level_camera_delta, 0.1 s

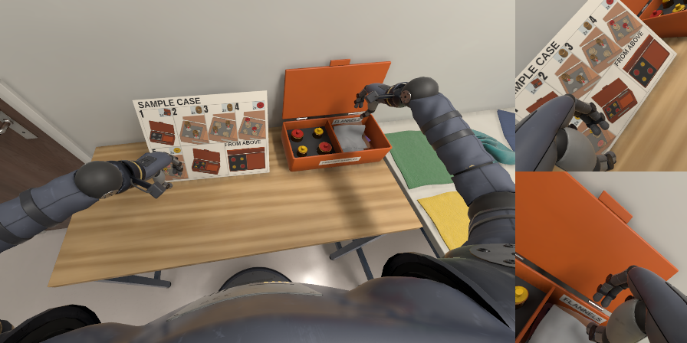R 368 490 564, -2 98 19, -10 -19 98, 29, tips 15 25 124, 24 69 125, 6 69 125, -10 40 66, -21 39 60. L -254 524 303, 3 100 8, -30 9 -95, 30, tips 15 -24 124, 24 -69 125, 6 -69 125, -10 -41 66, -21 -40 59. Base. Head -8 58. Camera 1526, 0 85 53, 100 0 0

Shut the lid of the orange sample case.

R489479506508499501492t500503500i500496500m500496500r500500500l500500500 L500500500t500501500i500500500m500500500r500500500l500500500 B500500500
